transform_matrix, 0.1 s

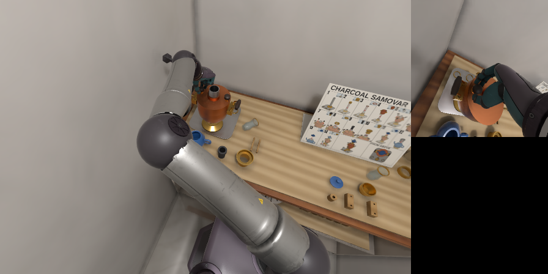R 569 410 255, -1 0 -100, 98 -21 -1, 25, tips 14 25 124, 25 65 126, 7 65 126, -9 41 57, -22 42 52. Base. Camera 5 182 857, 48 18 -86, 35 -94 0
matrix: 0.206 0.978 -0.007 0.569 0.978 -0.206 -0.004 0.410 -0.006 -0.006 -1.000 0.255; gripper: 0.025; thumb: 0.014 0.025 0.124; index: 0.025 0.065 0.126; middle: 0.007 0.065 0.126; ring: -0.009 0.041 0.057; little: -0.022 0.042 0.052
base: 0.000 0.000 0.000

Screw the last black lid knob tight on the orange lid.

matrix: -0.310 0.951 -0.001 0.568 0.951 0.310 -0.006 0.409 -0.005 -0.002 -1.000 0.254; gripper: 0.033; thumb: 0.015 0.023 0.124; index: 0.024 0.071 0.125; middle: 0.006 0.070 0.125; ring: -0.010 0.040 0.061; little: -0.021 0.040 0.054
